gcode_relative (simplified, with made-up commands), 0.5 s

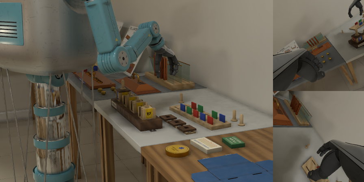R 425 -268 167, -1 0 -100, 98 -20 -1, 64, tips 15 7 124, 21 86 126, 4 86 125. L 338 285 217, 0 -15 -99, -94 34 -5, 12, tips 15 -33 124, 21 -60 126, 4 -61 125. Base. Camera -1142 -1380 553, 75 61 -23, 63 -78 -3

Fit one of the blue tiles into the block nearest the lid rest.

T1 G91 G1 X-3.3 Y-71.9 Z-80.3 A0.2 B0.0 C-12.3 S26.2
T1 M100 (thumb) -0.1 14.9 0.0
T1 M100 (index) 0.0 -14.7 0.1
T1 M100 (middle) 0.0 -14.6 0.1
T2 G91 G1 X0.0 Y0.0 Z0.0 A0.0 B0.0 C0.0 S11.9
